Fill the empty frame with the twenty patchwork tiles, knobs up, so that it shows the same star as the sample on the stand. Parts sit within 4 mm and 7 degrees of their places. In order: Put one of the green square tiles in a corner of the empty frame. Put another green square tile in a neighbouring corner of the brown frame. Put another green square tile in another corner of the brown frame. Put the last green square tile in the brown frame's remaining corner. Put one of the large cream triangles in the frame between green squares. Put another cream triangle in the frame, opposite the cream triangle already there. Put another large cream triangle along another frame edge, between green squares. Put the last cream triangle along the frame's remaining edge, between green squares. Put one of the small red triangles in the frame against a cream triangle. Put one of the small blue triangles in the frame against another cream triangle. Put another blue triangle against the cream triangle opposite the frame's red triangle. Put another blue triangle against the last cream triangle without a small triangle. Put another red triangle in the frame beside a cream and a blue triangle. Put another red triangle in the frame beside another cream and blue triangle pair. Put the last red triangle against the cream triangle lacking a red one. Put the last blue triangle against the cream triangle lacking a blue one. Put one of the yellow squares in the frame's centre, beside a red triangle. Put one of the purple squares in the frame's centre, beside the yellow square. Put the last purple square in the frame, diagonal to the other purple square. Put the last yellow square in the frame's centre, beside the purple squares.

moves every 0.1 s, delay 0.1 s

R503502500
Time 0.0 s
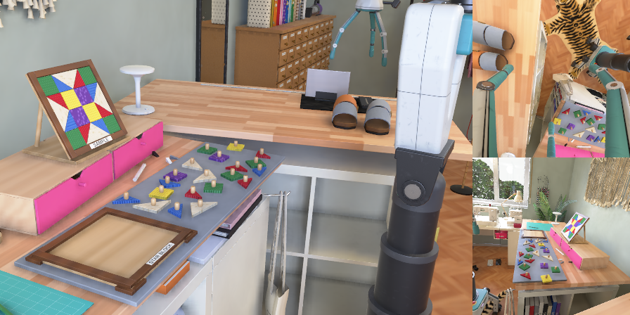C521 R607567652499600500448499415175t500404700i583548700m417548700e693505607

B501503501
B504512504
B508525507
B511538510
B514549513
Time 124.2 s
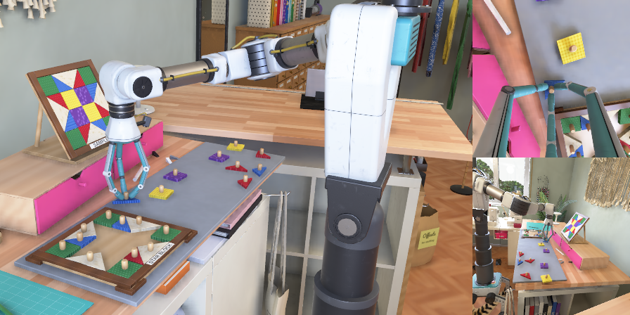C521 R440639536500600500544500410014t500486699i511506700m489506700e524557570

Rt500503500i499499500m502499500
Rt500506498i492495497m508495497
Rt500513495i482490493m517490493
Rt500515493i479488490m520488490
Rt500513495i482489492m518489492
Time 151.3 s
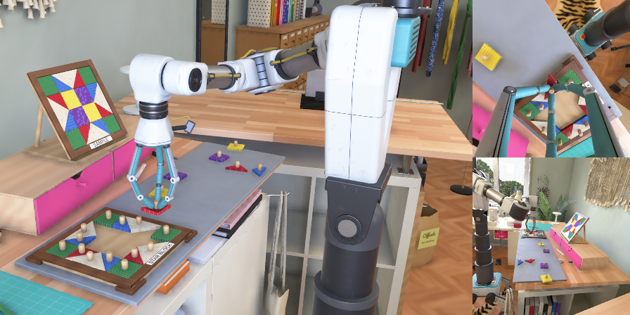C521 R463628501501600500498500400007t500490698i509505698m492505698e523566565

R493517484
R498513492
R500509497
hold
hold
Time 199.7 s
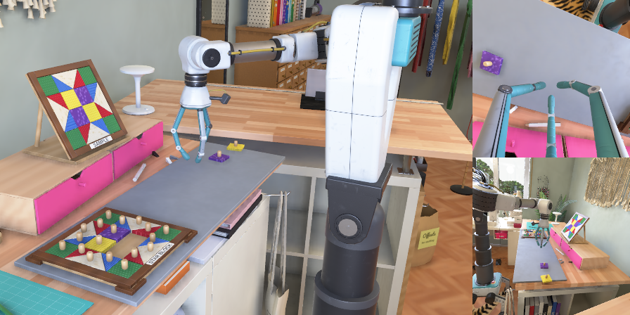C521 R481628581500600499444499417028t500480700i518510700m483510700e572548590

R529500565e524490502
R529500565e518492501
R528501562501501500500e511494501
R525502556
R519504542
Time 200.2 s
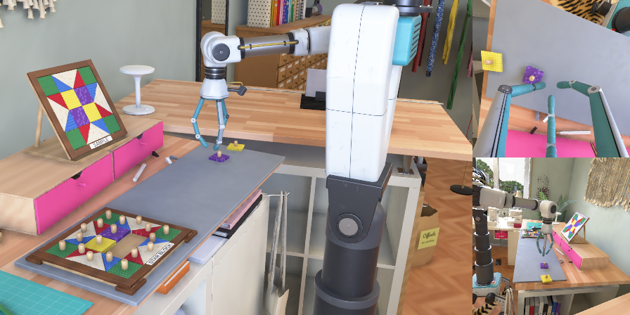C521 R492628607500600500443500418028t500480700i518510700m483510700e584543591

R513506527
R507506513
R504505504
hold
hold
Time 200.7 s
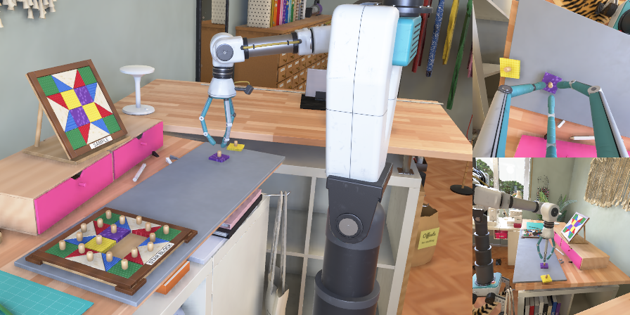C521 R496630617500600500443500418028t500480700i518510700m483510700e587542591

R500501498
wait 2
R499506499
R498513500
R498519500
R499522499t500504500i497498500m503498500
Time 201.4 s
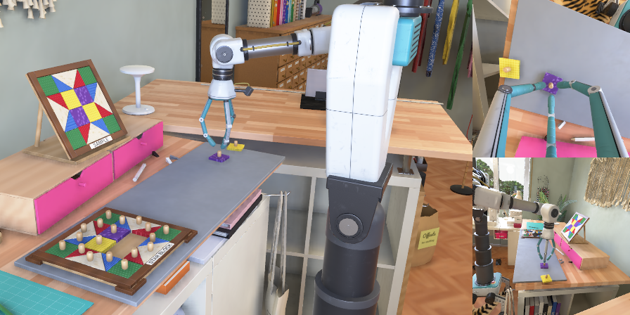C521 R496632617500600500443500418028t500480700i518510700m483510700e587543591

R500519498t500506500i495497500m505497500
R501514498t500506500m505497500
R501508498t500506500i495497500m505497500
Rt500503499i496498499m504498499
R501502498t500510496i488493495m512493495
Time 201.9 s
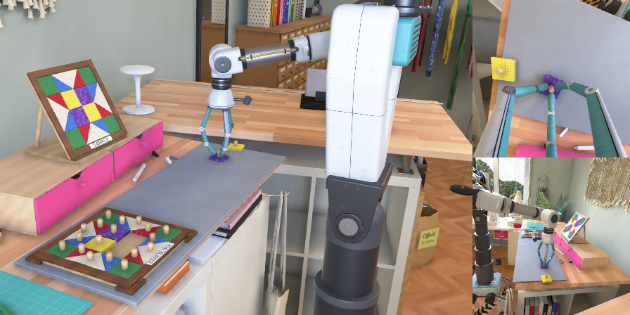C521 R496639618500600500443500418014t500487700i512507700m488507700e585545590

Rt500502499i497498499m503498499
Rt500506499i493496498m507496498
Rt500511497i486492495m514492495
Rt500515495i482489492m519489492
Rt500512496i485491494m515491494
Rt500508497i489494496m511494496
R501496498t500506498i492495497m509495497
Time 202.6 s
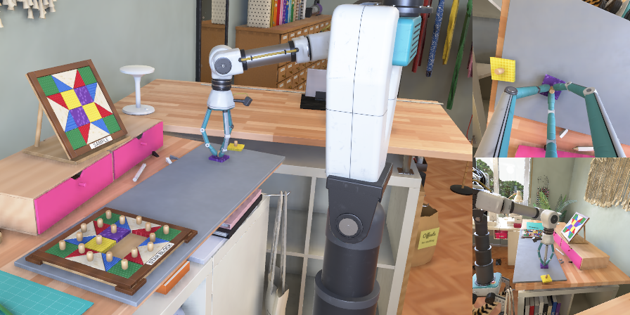C521 R496639618500600500443500418007t500491699i509506699m491505699e585545590

R500490497t500505498i493496497m507496497
R500479496t500504499i494497498m506497498
R499470492t500503499i495497498
R495470480t500504499
R490477466500500499500
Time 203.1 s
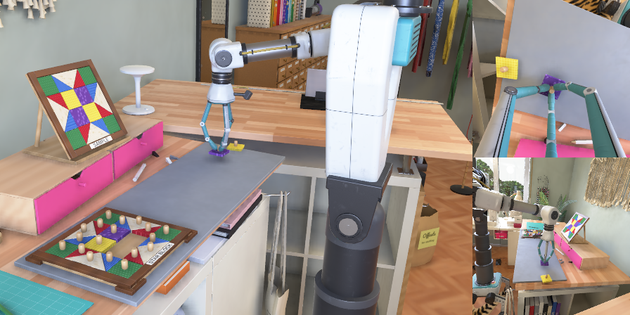C521 R496633617500600500443500418009t500490699i510506699m491505699e586544591

R485487450t500504499m505497498
R481494438500499499500e478506500
R479498431i495498498e474506500
R479499428t500503499
R478500427499499500500i496498499m504498498
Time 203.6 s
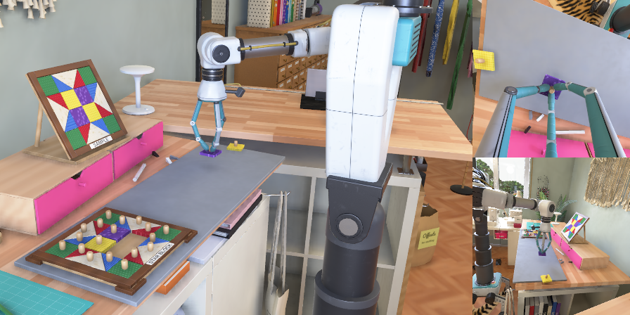C521 R489628597500600501443501418009t500490699i510506699m491506699e583544591

R478500427
R478501427499499500500i495497498m505497498
R478501427t500504499i494497498m506496498
R478501426500499500500i493496498
R479501426
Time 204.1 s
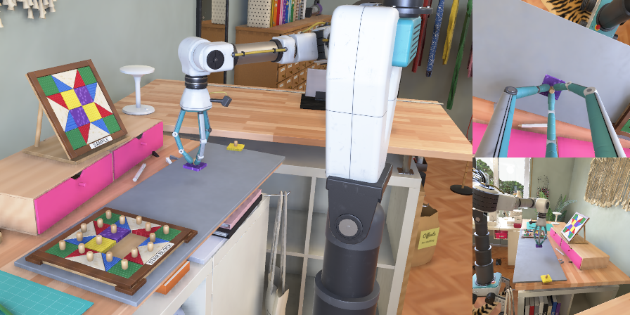C521 R480628569500600500444500417009t500490699i510506699m491506699e570548590

R479501426500498500500t500504498i494497498m506497498e459512489
R479501427i495498498m505498498
R479500427t500503499i496498499m504498499
R479501427t500504499i494497498m506497498
R478501427499499500500t500506498i491495496m509495496
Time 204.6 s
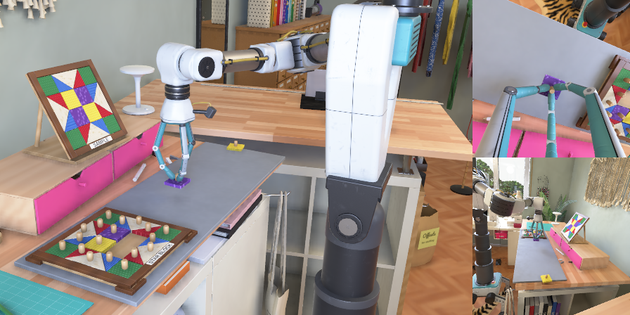C521 R471628541500600500445500416009t500490699i510506700m491506699e552554584

R478501426
R478500426t500505498i493495497m508496497e455508474
R479500427500499500500t500506498i492495497m509495497
R479500427t500507498i490494496m510495496
R479501427500499500500t500508498i489494496m511494496
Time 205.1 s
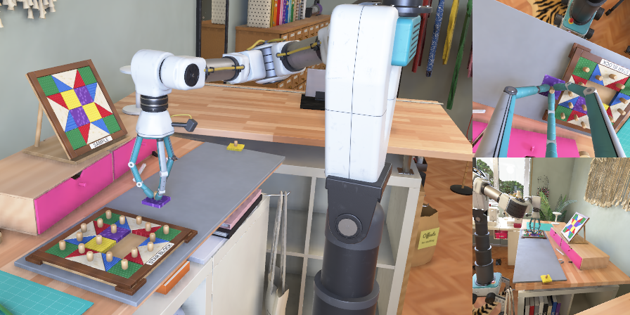C521 R462628512500600500446500416008t500490699i510506699m491505699e530560573

R479501427500499500500
R479502428m510494496
R480503431500499500500t500506498i491495497m509495497
R482506437t500505498i493496497m507496497
R487512452500499501500t500504499i493497498m506497498
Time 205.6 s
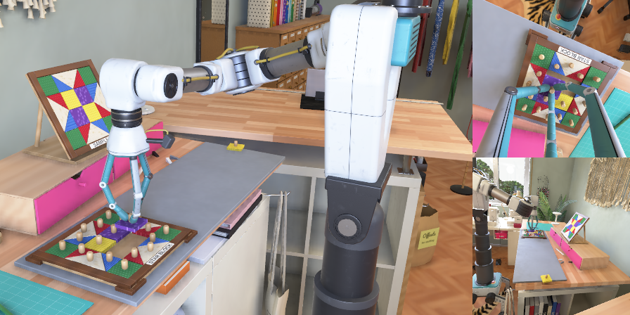C521 R453628485501600500447500415008t500491699i510506699m491506699e510564554

R492517468t500503499i494497498
R496517483
R498513492i495497498m505497498
R500508496
hold
